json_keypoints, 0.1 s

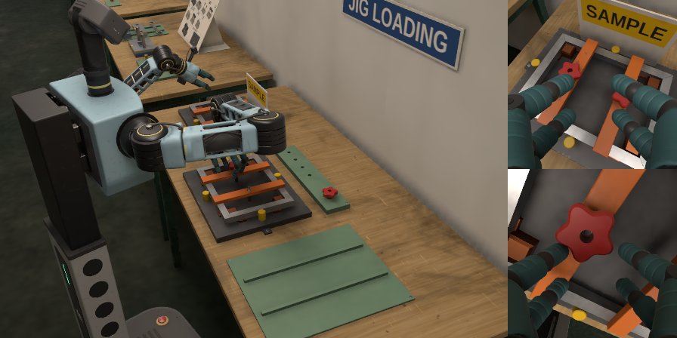R 385 -66 82, 0 1 -100, 31 -95 0, 42, tips 19 -28 131, 19 30 132, -19 31 131, -19 -31 132. L 553 329 207, 75 13 -64, 17 -99 0, 31, tips 19 24 131, 19 -24 131, -19 -24 131, -19 27 131. Base. Camera -356 -1257 966, 48 69 -54, 80 -59 -4
{"right": {"points": [384.4, -66.8, 202.3, 375.3, -36.7, 82.4, 394.4, -95.6, 82.2], "thumb": [18.8, -27.9, 131.0], "index": [18.6, 30.3, 131.7], "middle": [-18.6, 30.6, 130.6], "ring": [-18.6, -31.3, 131.9]}, "left": {"points": [462.9, 313.6, 284.5, 557.7, 304.1, 207.2, 549.0, 354.4, 207.3], "thumb": [18.6, 23.7, 131.3], "index": [18.6, -23.5, 131.1], "middle": [-18.6, -23.5, 131.3], "ring": [-18.6, 27.0, 131.1]}, "base": [0.0, 0.0, 0.000]}

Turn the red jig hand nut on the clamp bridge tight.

{"right": {"points": [429.1, -59.1, 201.9, 419.2, -29.6, 82.0, 438.2, -88.1, 81.8], "thumb": [18.9, -28.2, 130.9], "index": [18.6, 29.5, 131.7], "middle": [-18.6, 30.2, 130.8], "ring": [-18.6, -31.6, 132.0]}, "left": {"points": [463.9, 314.0, 283.9, 558.5, 304.6, 206.4, 549.8, 355.1, 206.5], "index": [18.6, -24.1, 131.3], "ring": [-18.6, 27.1, 131.9]}, "base": [-0.1, 0.0, 0.000]}
